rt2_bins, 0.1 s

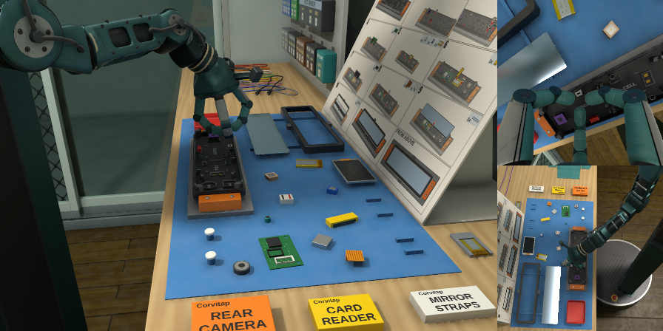R 211 332 61, 17 10 -98, -48 -86 -17, 19, tips 0 -18 136, 15 9 136, -15 9 136. Base. Camera 594 -423 370, -37 83 -41, 92 40 -2

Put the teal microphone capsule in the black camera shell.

0 129 127 128 128 128 125 223 128 128 128 128 128 128 129 128 128 128 128 128
